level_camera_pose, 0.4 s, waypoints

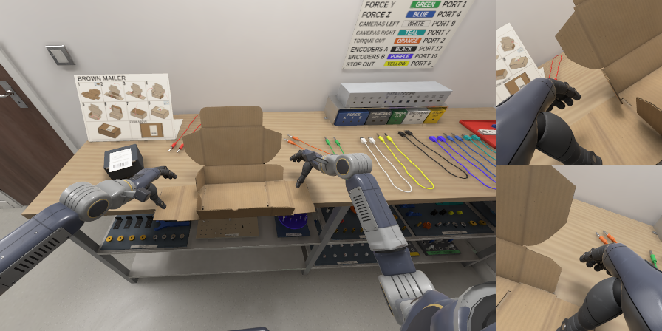R 175 521 506, -40 91 14, -1 -16 99, 96, tips 15 -12 123, 21 106 124, 4 106 125, -12 107 122, -27 101 104. L -263 504 403, 27 93 24, -9 28 -96, 88, tips 15 5 125, 22 -98 125, 4 -98 125, -12 -99 122, -28 -99 105. Base. Head -5 44. Camera 1469, 0 70 72, 100 0 0
R544630377460591514499484599096t500500500i500500500m500500500r500500500l500500500 L434626351527593524491528404088t500500500i500500500m500500500r500500500l500500500 B500500500 E500500

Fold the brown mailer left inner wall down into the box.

R545630383435568533509464593096t501500500r500499500l499503498 L435622343549574545490557418088t500499500
